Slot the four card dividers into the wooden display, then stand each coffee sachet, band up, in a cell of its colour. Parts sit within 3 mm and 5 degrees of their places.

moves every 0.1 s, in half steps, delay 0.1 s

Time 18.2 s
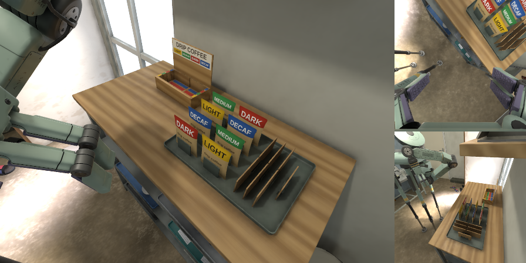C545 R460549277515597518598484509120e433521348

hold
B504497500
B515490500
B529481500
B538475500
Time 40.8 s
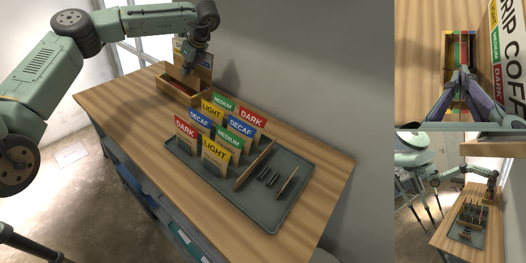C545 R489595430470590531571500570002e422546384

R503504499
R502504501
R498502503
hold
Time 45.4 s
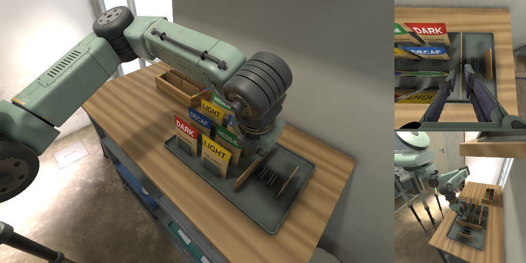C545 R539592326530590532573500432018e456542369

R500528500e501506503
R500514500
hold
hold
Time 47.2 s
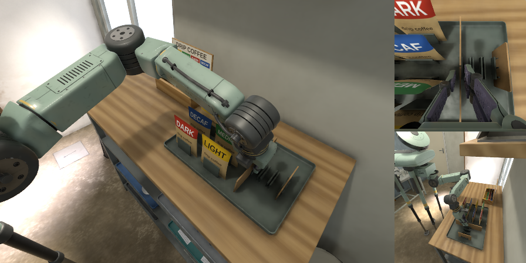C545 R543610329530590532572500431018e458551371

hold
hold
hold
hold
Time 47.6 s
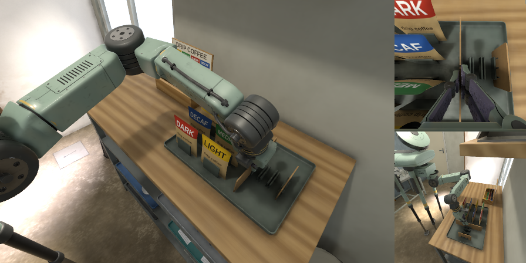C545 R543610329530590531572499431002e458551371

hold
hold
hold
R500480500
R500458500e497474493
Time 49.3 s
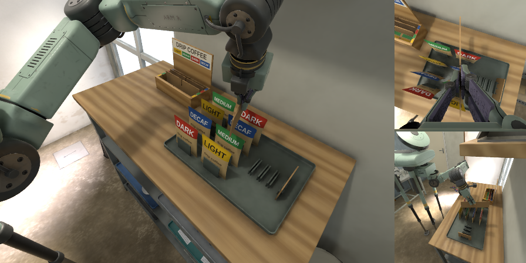C545 R529571352518590540592499460002e442532372

R454504580500462500500e460500515
R451504581500462500500e461500513
R450506582502462501500e461502513
R450504582502464501500e462502511
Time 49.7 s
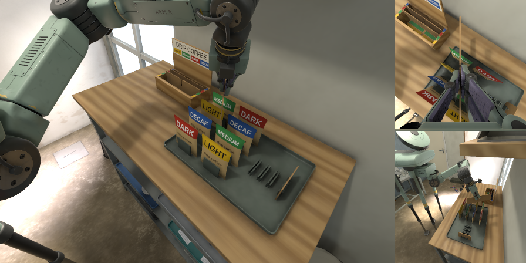C545 R519572369506590543599499487002e433532376

R453504582500464500500e466502509
R453504582500464500500e469502509
R450504582500462500500e471502508
R451504581500462500500e475504506
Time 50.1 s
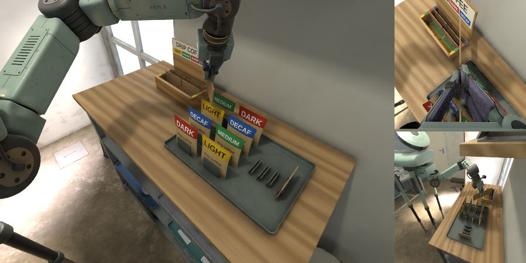C545 R509573387494590543599500514002e425533378

R451504581502462501500e478504505
R452504579502464501500e481504504
R452504579500464500500e485506505
R451508581500464500500e487510506
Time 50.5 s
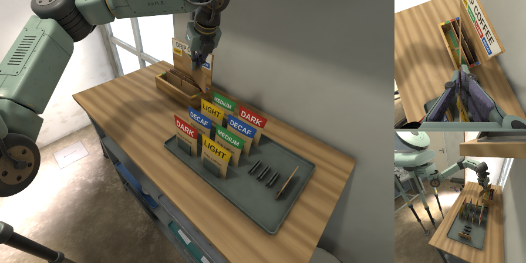C545 R498574404482590540591500541002e420533380

R454518577502464501500e491514506
R458530570502468501500e495518508
R467542555502476501500e494522510
R478550538500482500500e495526511
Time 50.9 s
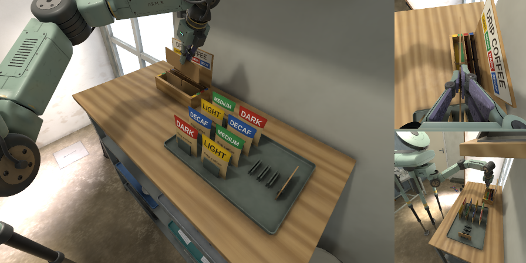C545 R488578420472590533577500563002e418537381

R486556522500490500500e491528511
R491558514501494498500e491528511
R497546505
R500528500
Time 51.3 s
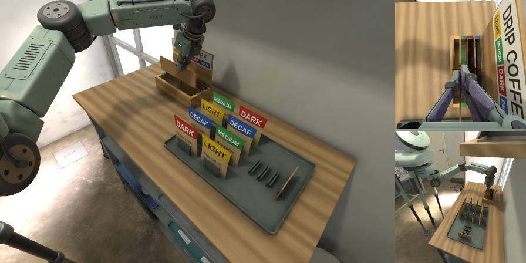C545 R485589426470590531571500570002e417542383

R501512498
hold
hold
R500500500
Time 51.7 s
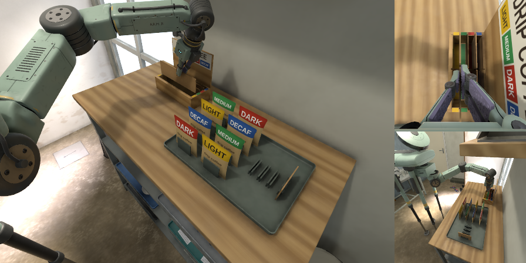C545 R485593426470590531571499570002e416544384

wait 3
R502506501
R503510499499500502500
R501510498
R498506499
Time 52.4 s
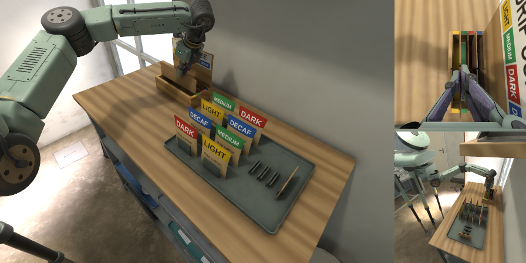C545 R485595426469590531571500570002e416545384

R497504498
R497504498
R499504497
R501504498
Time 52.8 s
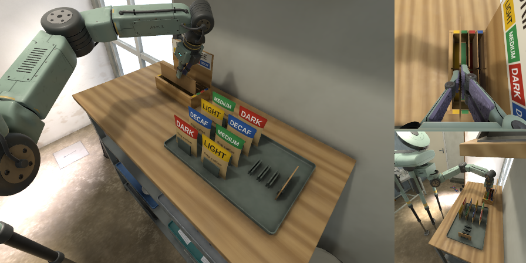C545 R484595426469590531571500570002e416545384

R501504503
R498502503
R499500502
R500500500
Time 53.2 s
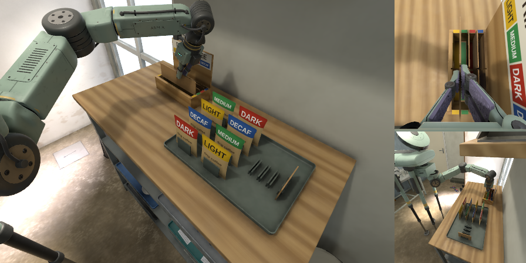C545 R485596426469590531571500570002e416546385

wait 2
R500514500
R500530500
R500540500
R500540500e498512503
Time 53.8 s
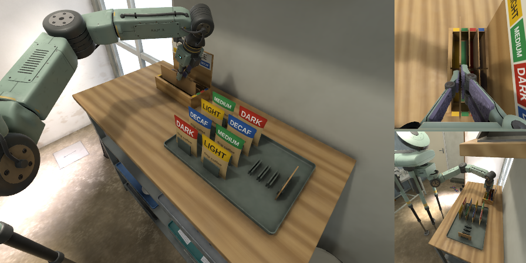C545 R485599426469590531571500570002e416548385

R501534498
R501526498500500500510
R500516500500500500503
R500502500
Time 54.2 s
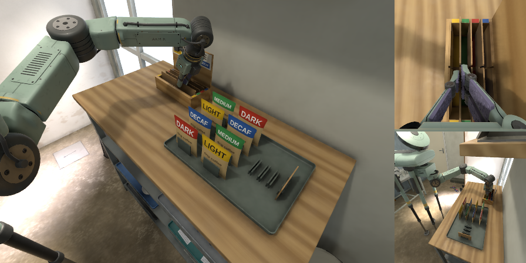C545 R485606426469590531571500570002e416550386

R500482500
R500460500
R501434498500502500500
R505414492500504500510e504456486
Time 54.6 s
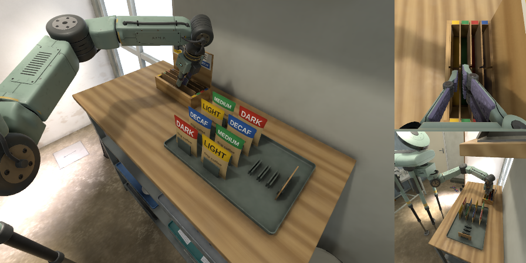C545 R485603426469590531571500570008e416549385

R518410471500510500500e508452484
R534422450500518500500e512458484
R546446432500528500500e515470488
R553468420500532500500e518480490
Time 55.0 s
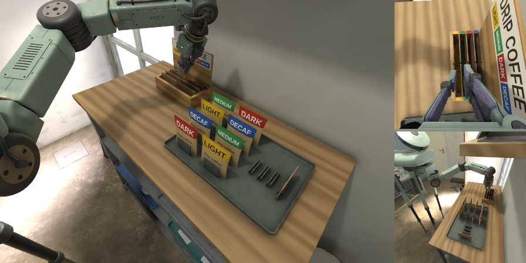C545 R488585420472590533576500565018e418540382

R556486415500534500500e524488492
R562496409500536500500e531492491
R560502413499534502500e533496493
R559504410497534501500e539498491
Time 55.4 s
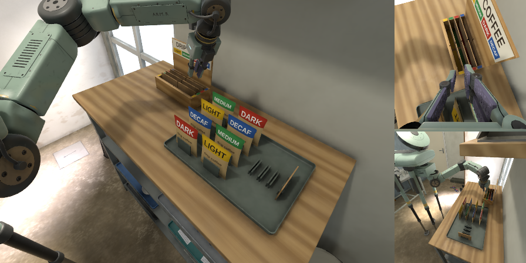C545 R499581405480590539589500546018e422537380

R559504410498534499500e539500491
R558504411498534499500e542500489
R560504413498534499500e546500487
R560504413498534499500e550502484
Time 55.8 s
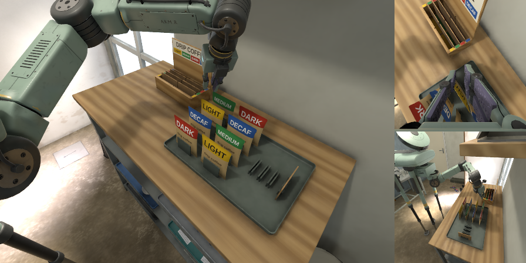C545 R513582383492590543598500519018e431536378

R559504410500536500500e551502483
R558504411500536500500e553502479
R559504410498536499500e554502478
R561504408498536499500e557504474
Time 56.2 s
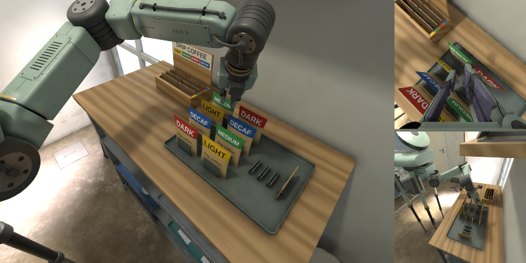C545 R526582364503590543600500493018e442536374

R559504410498534499500e557504470
R558506411500534500500e555506469
R559504410500536500500e557506465
R561504408498536499500e557506463
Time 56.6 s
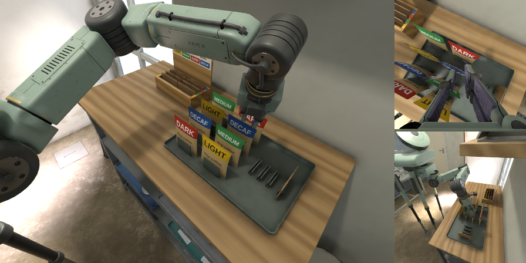C545 R539583345513590541595500468018e455537368

R559506410498536499500e553508460
R557510413500534500500e552512459
R555524417498532499500e550518463
R548536424498530499500e545522467
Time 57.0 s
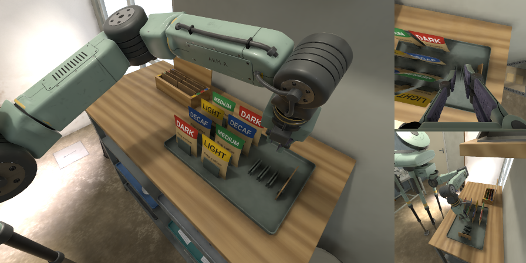C545 R552585325523591536583501445018e467539359

R534550446498522499500e532526480
R520554468500512500500
R509544486500506500500
R502528497
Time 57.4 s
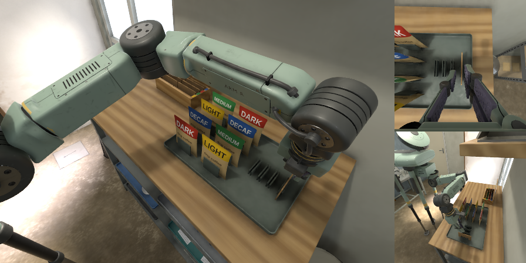C545 R559594313528591531573501432018e475544354

R499512502
R499504502
hold
hold
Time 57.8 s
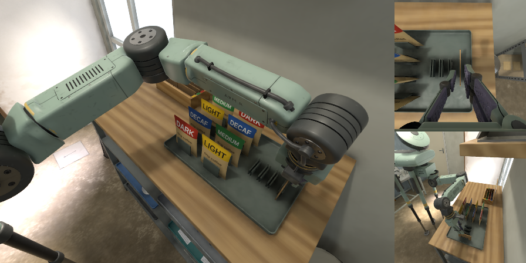C545 R560598313529591531572500431018e475546354

hold
R504514505
R508530510
R513540513
R515540514499500497500
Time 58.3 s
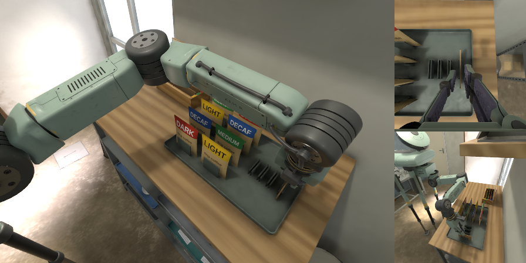C545 R561602314529591531572500431018e475548355

R510534511
R506522509
R502510504
hold
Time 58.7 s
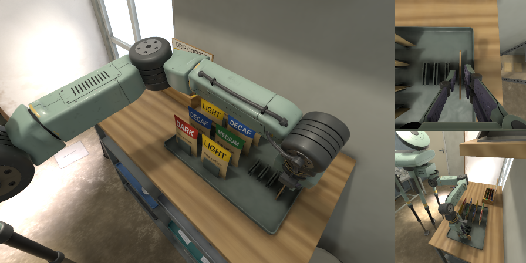C545 R563608316530590530572499431018e476552356

R500500500
R500500500500500500482
R500500500
hold
hold
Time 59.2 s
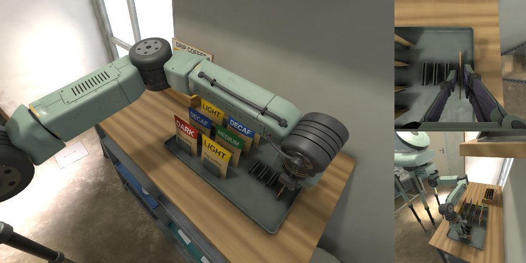C545 R563609316530590530572499431013e476552356

hold
hold
hold
hold
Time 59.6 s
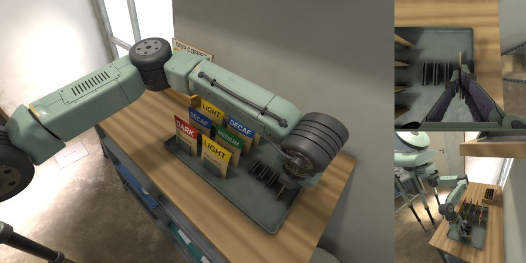C545 R563609316530590530572499431002e476552356

hold
hold
R500482500e498482496
R500460500
R500432500
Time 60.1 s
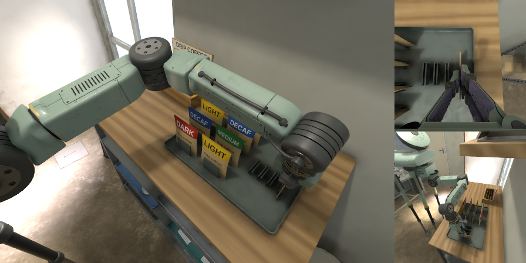C545 R563607316530590531572499431002e476551356

R500412500
R499400502e494450484
R496398507
R483404523
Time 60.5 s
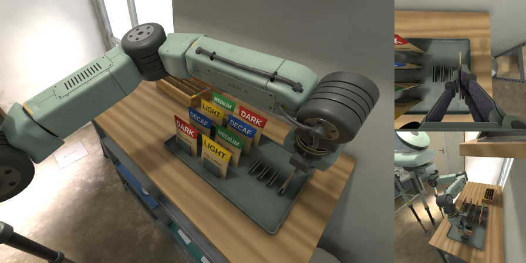C545 R563590316530591530572499431002e474543354

R469418545
R456444567e447472540
R444464581e434482553
R440484583e429496557
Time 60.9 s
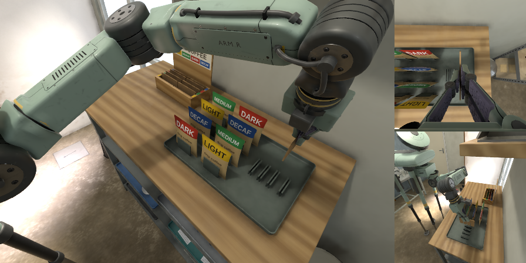C545 R558573323530590530572499431002e466535358

R439498585e426504557
R437504588501500503500e420508556
R435506587e420512551
R438506586e419516546
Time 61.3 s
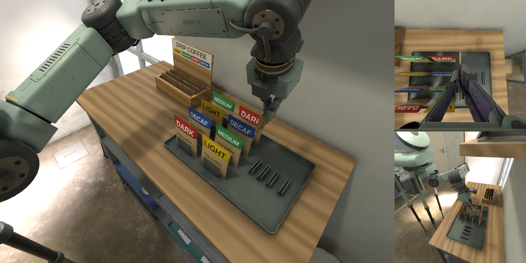C545 R543571343530590530572499431002e450535370

R437506588e417518542
R438506586500502500500e418518536
R437506588e416520532
R438506586e420522525
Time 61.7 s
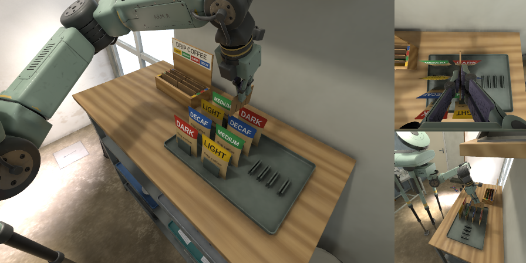C545 R530572362530590530572499430002e432539379

R439506585e423522520
R438506586e424522516
R438506586e427520511
R438506586
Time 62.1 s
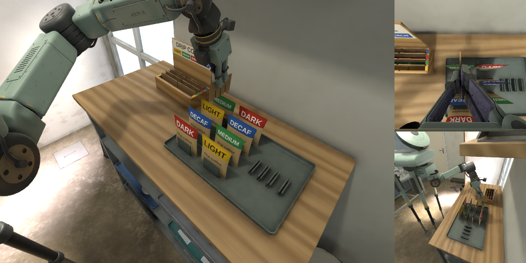C545 R517573380530590530571499430002e414544384

R438504586
R438506586
R437506588e437520498
R437506588502502501500e441518496
